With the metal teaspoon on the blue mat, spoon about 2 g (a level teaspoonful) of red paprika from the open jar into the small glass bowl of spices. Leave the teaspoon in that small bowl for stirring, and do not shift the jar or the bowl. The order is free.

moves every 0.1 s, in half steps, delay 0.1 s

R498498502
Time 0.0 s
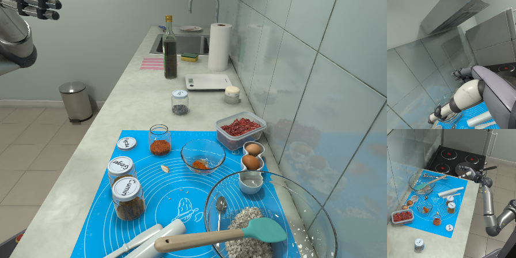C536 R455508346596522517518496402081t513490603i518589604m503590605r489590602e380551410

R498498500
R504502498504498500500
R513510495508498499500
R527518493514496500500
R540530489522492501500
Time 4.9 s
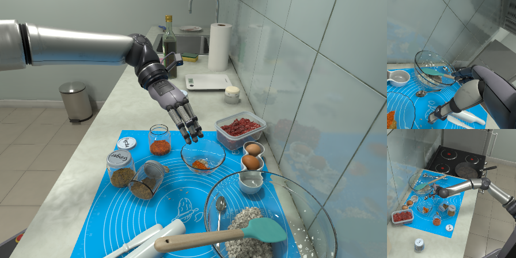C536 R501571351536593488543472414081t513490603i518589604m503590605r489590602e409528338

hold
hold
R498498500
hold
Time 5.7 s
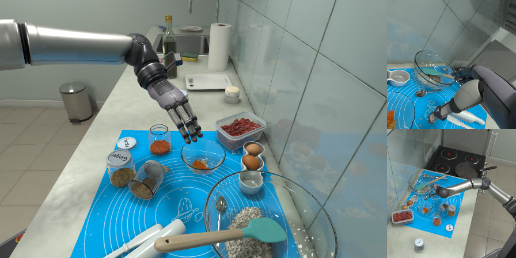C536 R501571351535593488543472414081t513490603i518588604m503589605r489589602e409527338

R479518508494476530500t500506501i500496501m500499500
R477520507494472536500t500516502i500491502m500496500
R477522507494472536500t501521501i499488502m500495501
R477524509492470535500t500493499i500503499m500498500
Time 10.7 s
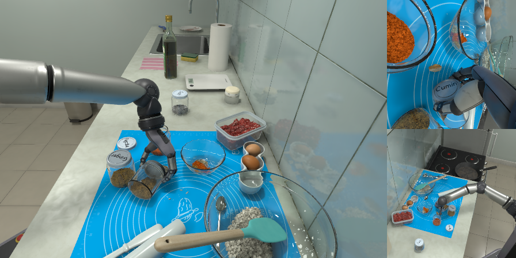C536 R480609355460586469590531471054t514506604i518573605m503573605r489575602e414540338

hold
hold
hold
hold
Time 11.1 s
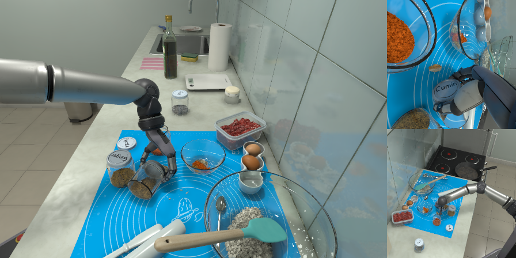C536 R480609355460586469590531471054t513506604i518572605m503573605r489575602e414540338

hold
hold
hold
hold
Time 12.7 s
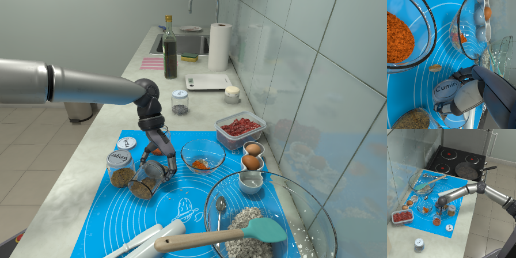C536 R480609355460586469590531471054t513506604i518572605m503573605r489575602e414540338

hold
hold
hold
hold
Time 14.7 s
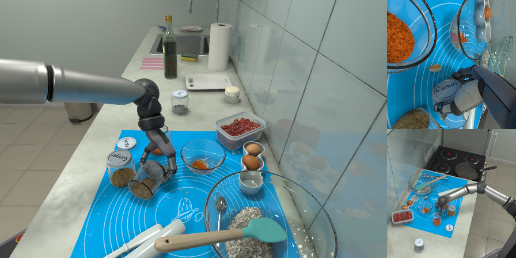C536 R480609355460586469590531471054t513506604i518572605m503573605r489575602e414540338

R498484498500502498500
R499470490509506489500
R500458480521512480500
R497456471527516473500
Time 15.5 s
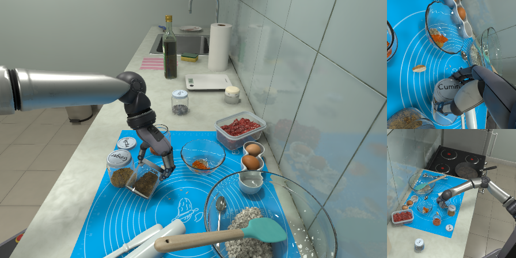C536 R480601350474596488592521466052t512508604i518571605m503572605r489574602e408539321

R487476478534516472500
R484478480532516472500e462662431
R484478480532518470500e461658455
R485480478532520472500e457636471
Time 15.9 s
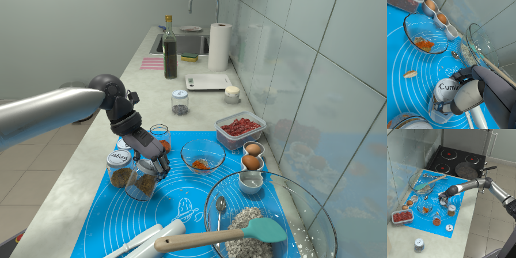C536 R479597347489599508591513460052t512508605i517571605m504572605r490572602e402556305

R483482472532520472500e453606474
R483484470532520472500t502521497r500497500e449586476
R482488470532520472500e445570473
R481490472532520472500e443558473
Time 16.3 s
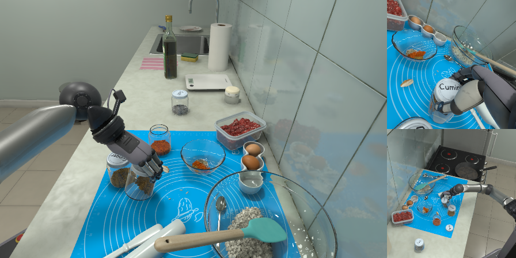C536 R477594344508596526588506453052t512508605i517571605m504572605r490572602e395576301

R481494474532520472500e439554474
R481496476532518470500e438556480
R479498477532518470500e435562488
R479500477532518470500
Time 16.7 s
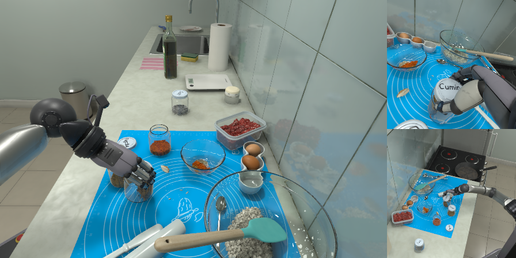C536 R475593339527587541583501444051t513508605i517571605m504572605r490571602e385586297

R479502477532520472500e432558496
R478508479532518472500e430546494
R478510479534518472500e429538491
R478514479534518472500e427532491
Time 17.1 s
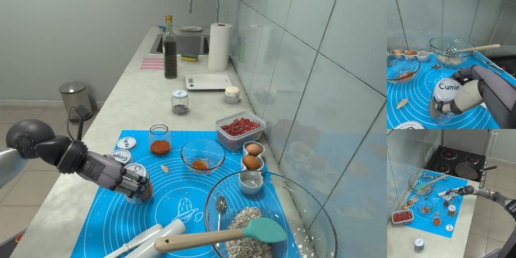C536 R472593336546573551576498435051t513508605i517571605m504572605r490571602e374596296

R480514479534518470500e428530495
R480518479532518470500e429530502
R480518483530518471500e435528504
R485514490522512481500e455520505
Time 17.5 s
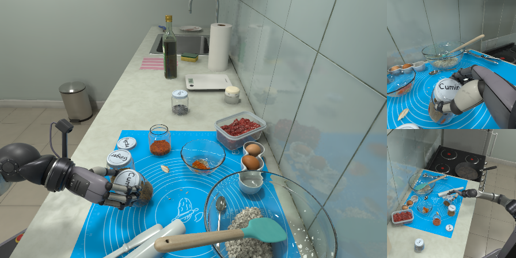C536 R470595332562554557569498427051t513508605i517571605m504572605r490571602e362601295

R490506497
hold
hold
hold
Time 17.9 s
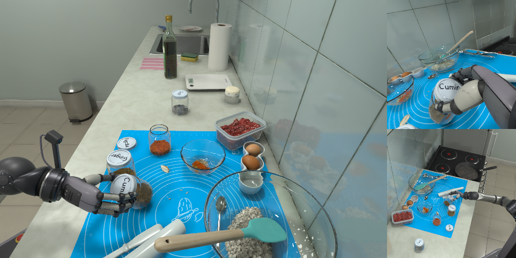C536 R468597331569542559565500424051t513508605i517571605m504572605r490571602e356603296

hold
hold
hold
R500498502
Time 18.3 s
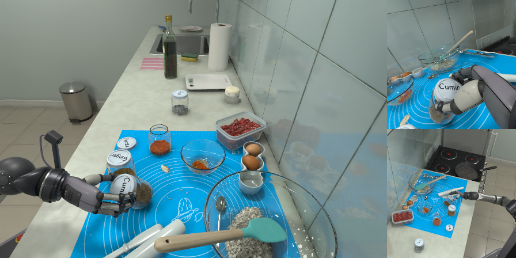C536 R468597331569542559565500424051t513508605i517571605m504572605r490571602e356603296

hold
R500498504
hold
hold
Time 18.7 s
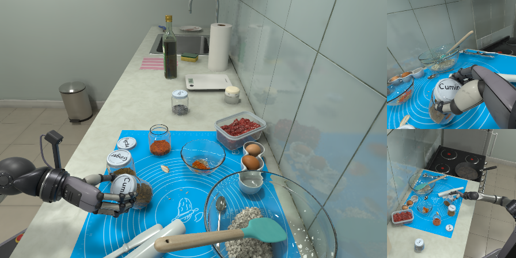C536 R468597331569542559565500424051t513508605i517571605m504572605r490571602e356603296

R500498502t500521497i501487499r499497500
hold
hold
hold
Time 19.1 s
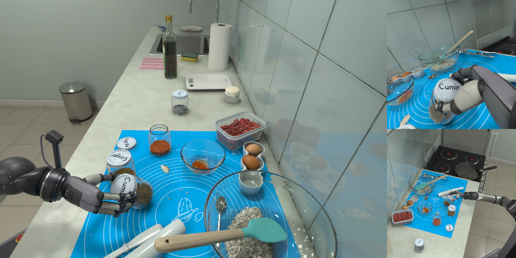C536 R468597331569542559565500424051t513508605i518571605m504572605r489571602e357603296

hold
hold
hold
hold
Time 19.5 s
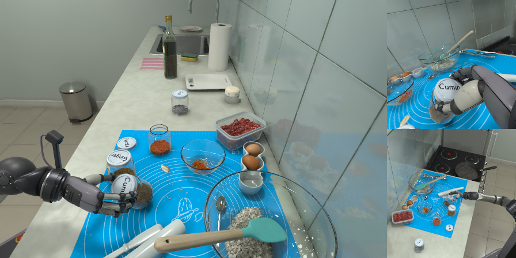C536 R468597331569542559565500424051t513508605i518571605m504572605r489571602e357603296

hold
hold
hold
hold
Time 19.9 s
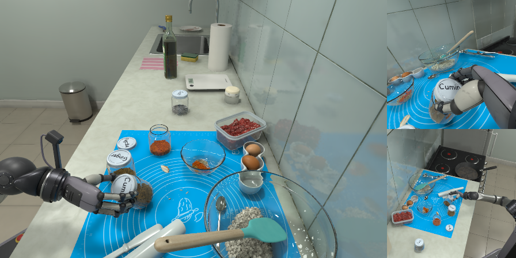C536 R468597331569542559565500424051t513508605i518571605m504572605r489571602e357603296

hold
hold
hold
hold
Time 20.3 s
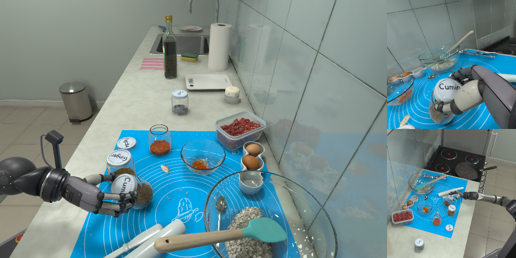C536 R468597331569542559565500424051t513508605i518571605m504572605r489571602e357603296

hold
hold
hold
hold
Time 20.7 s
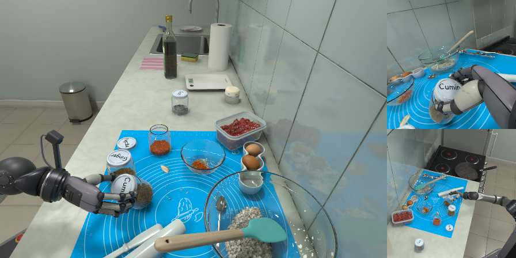C536 R468597331569542559565500424051t513508605i518571605m504572605r489571602e357603296

hold
hold
hold
hold
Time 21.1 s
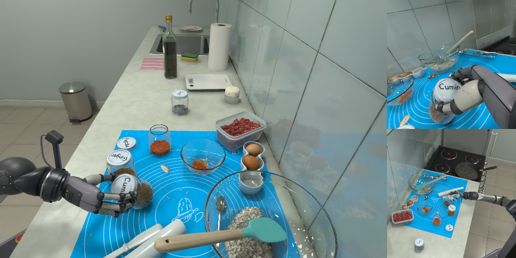C536 R468597331569542559565500424051t513508605i518571605m504572605r489571602e357603296

hold
hold
hold
Rt502521497i499487499r500497500
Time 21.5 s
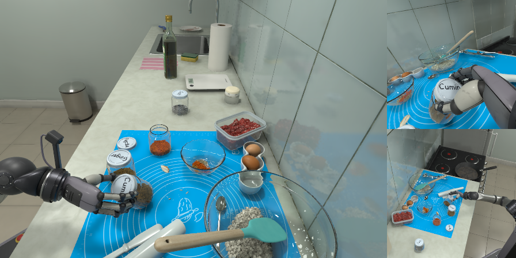C536 R468597331569542559565500424051t513508605i518571605m504572605r489571602e357603296

hold
hold
hold
hold
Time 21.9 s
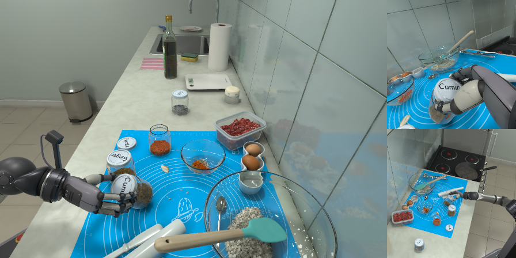C536 R468597331569542559565500424051t513508605i518571605m504572605r489571602e357603296

hold
hold
hold
hold
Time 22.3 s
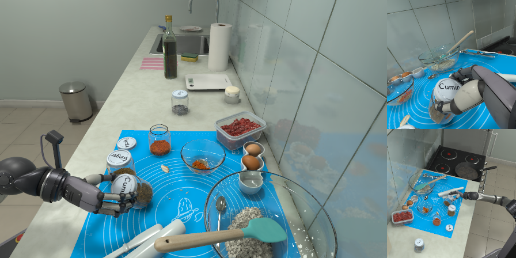C536 R468597331569542559565500424051t513508605i518571605m504572605r489571602e357603296

hold
R500492504487500508500e517462474
R501488506474498517500e534422452
R503486508463496524500e549398443
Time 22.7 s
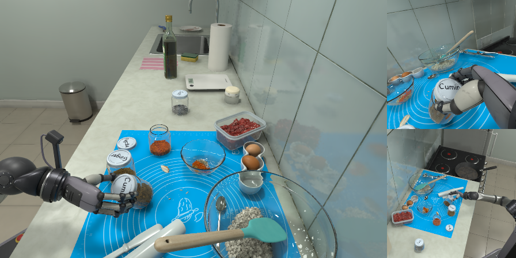C536 R468597331569544558565500424051t513508605i518571605m504572605r489571602e357602295

R505492509460494527500
R505496511458496527500
R505500511458496529500t500520497i499487499
R505504511456496529500
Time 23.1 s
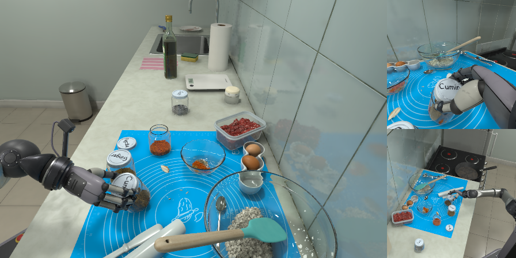C536 R469596332560564548567494426051t514508605i518571605m504572605r489571602e365588288

R505508509460496527500
R503508508472496519500
R500510504
hold
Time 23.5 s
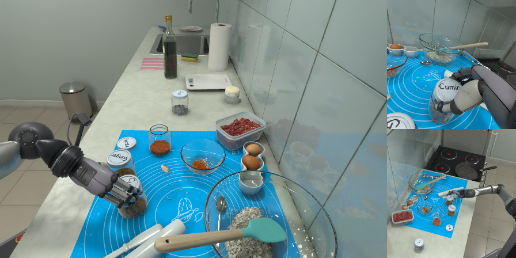C536 R469598332547581534570488430051t513508604i517571605m504572605r489571602e374579287

R498504502498500502500
hold
hold
hold
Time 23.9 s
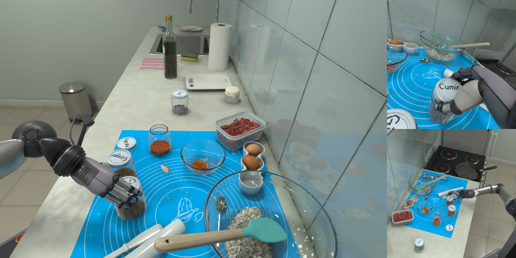C536 R469599332546583532570488430051t514508604i517571605m504572605r489571602e374578287

hold
Rt498521497r501497500
hold
hold
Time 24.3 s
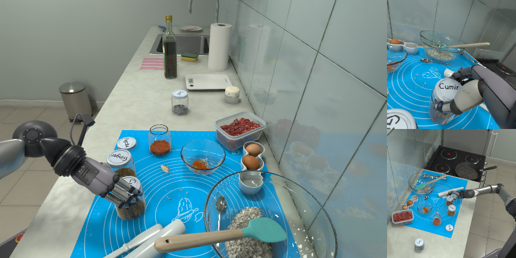C536 R469599332546583532570488430051t514508604i517571605m504572605r489571602e374578287

hold
hold
hold
hold
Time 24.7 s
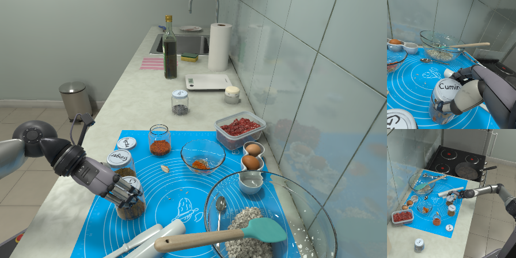C536 R469599332546583532570488430051t514508604i517571605m504572605r490571602e374578287

hold
hold
hold
Rt499511499i500493500m500497500r500498500
Rt500501500i500499500m500499500r500499500
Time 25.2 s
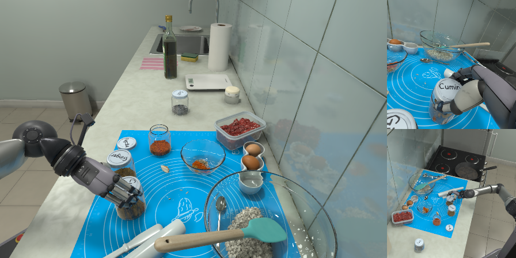C536 R469599332546583532570488430051t514508604i517571605m504572605r490571602e374578287

Rt500499500i500501500m500501500r500501500
Rt500498500i500503500m500503500r500503500
Rt499497500i500504500m500504500r500505500
Rt499492500i500507500m500508500r500508500
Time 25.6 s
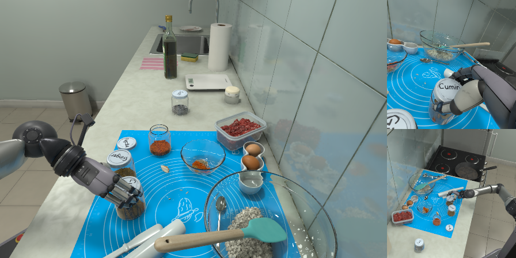C536 R469599332546583532570488430055t514506604i518574605m503573605r490572602e374578287

Rt499485499i500509500m500511500r500512500
Rt499489500i500508500m500508500r500509500
Rt499495500
hold
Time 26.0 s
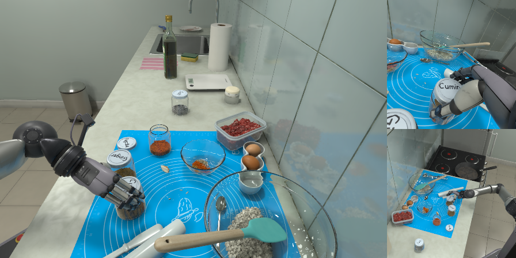C536 R469599332546583532570488430078t513493604i518583605m503584606r490584602e374578287

hold
Rt500501500
R498492502
R498484502
R496474500
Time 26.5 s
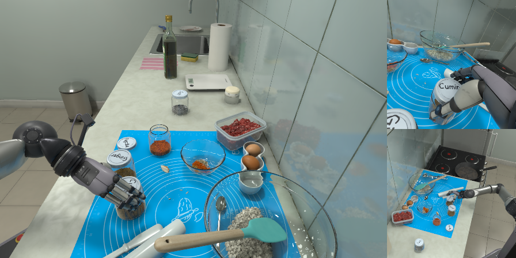C536 R469599332546583532570488430078t513494605i518585605m503584605r490585602e374578287

R496464500
R508456503496504500500
R533448510490512503500
R560450517485520504500
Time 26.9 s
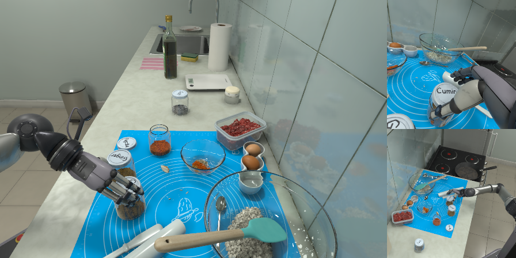C536 R469594332546583531570488430078t513494604i518585605m503584605r490585602e375578287

R582462524483522506500
R591482527481524504500
R594500525481522504500
R592518525481522504500
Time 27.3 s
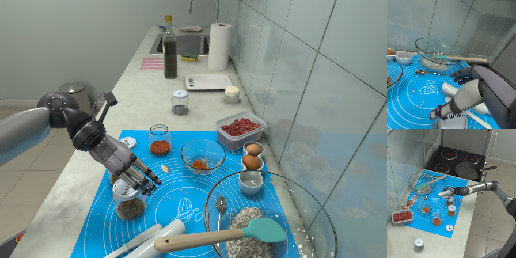C536 R481588334546587519562484424078t513494604i518585605m503584605r490585602e390568294

R586536522481522504500
R574554519482524502500
R557570515482524502500
R537570512486520502500
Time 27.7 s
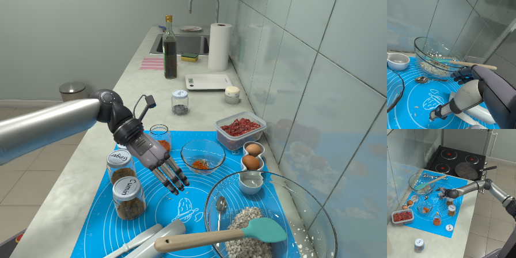C536 R495593337545589504553477418078t513494604i518585605m503584605r490585602e403556307

R519548506
hold
hold
hold
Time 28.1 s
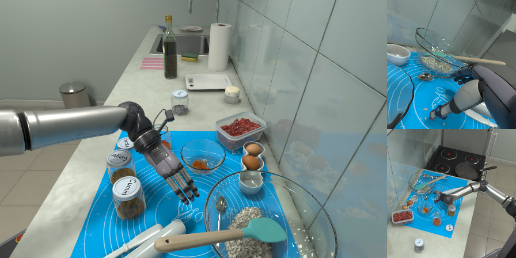C536 R500602338544590495546473416078t513494604i518585605m503584605r490585602e409553317

hold
R498500502
Rt512505501i501506498m500503500
Rt537528497i502517492m500512498r499506499
Rt550553484i503526486m500527493r498517494
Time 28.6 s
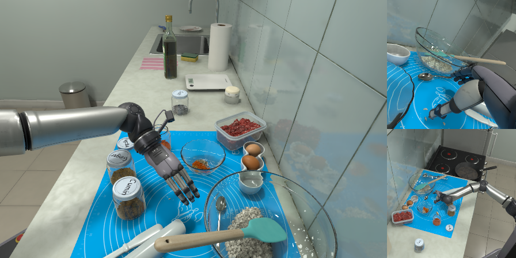C536 R500602338544590495546473416078t518496605i518587605m503586605r490585602e409553317

Rt537572467i504529479m500536486r497525490
Rt506570460m500529485r496530481
Rt486548471
Rt484523487m500508492
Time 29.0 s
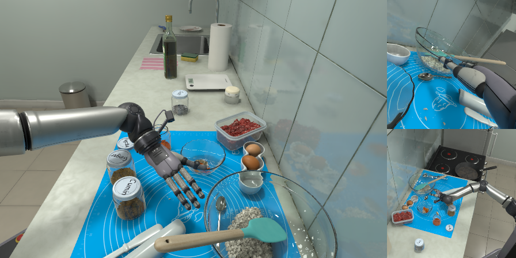C536 R500602338544590495546473416036t564571571i522617585m503622592r486614589e409553317

Rt491506499i501498502m500499501r500503497
Rt494496507i502493507m500468517r501486511
Rt489489512i502482515m501422507r504439517
Rt482485513i501478516m501412470r506413488
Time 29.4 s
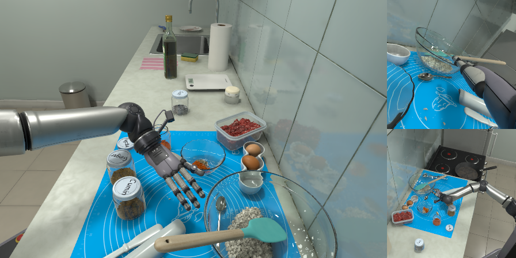C536 R500602338544590495546473416018t549582569i523615587m503610600r486614589e409553317

Rt480486508i501483511m501439452r505427459
Rt486493502r503464453
Rt493498499i500494502r501494473
Rt499497501m500500494
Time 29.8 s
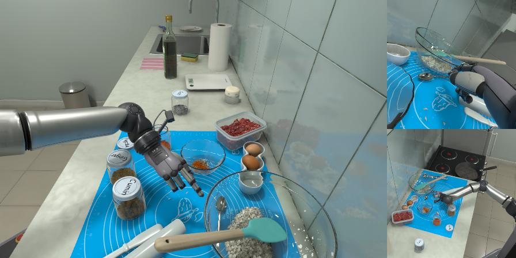C536 R500602338544590495546473416000t528568578i525596601m504533559r491530557e409553317

R500500502t500497502m500501495r500501495
R514520502502494502500t500497502r500501496
R530546502504488502500m500500498
R540558499506488503500
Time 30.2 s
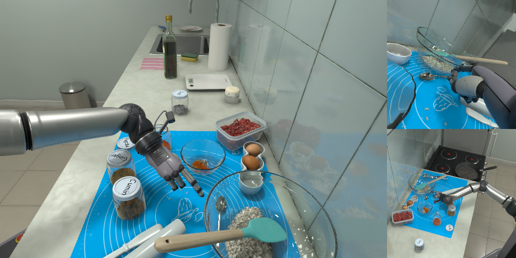C536 R501604338543590496547473416000t528566580i524592601m504534554r492531550e410553318

R545554495
R533536496
hold
hold
